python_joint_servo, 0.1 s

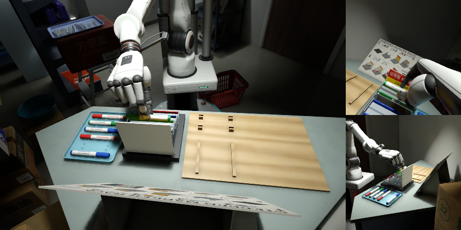R joints 27 -5 121 74 32 -88, 646 -135 152, 44 18 -88, 89 -16 42, 2, tips 22 50 176, 22 82 178, 9 64 92, -15 60 82, -31 59 74. Torso joints 340. Base. Camera 1128 -48 593, -73 -2 -69, 4 100 -7
arm.servo_j([0.477, -0.083, 2.108, 1.287, 0.551, -1.543])
arm.gripper.move(0.002)
arm.move_thumb(0.022, 0.050, 0.176)
arm.move_index(0.022, 0.082, 0.178)
arm.move_middle(0.009, 0.064, 0.092)
arm.move_ring(-0.015, 0.060, 0.082)
arm.move_little(-0.031, 0.059, 0.074)
torso.move(0.340)
base.move(0.000, 0.000, 0.000)

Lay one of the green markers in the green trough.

arm.servo_j([0.477, -0.074, 2.105, 1.296, 0.553, -1.552])
arm.gripper.move(0.000)
arm.move_thumb(0.022, 0.056, 0.175)
arm.move_index(0.023, 0.077, 0.177)
arm.move_middle(0.009, 0.064, 0.091)
arm.move_ring(-0.015, 0.059, 0.082)
arm.move_little(-0.030, 0.058, 0.074)
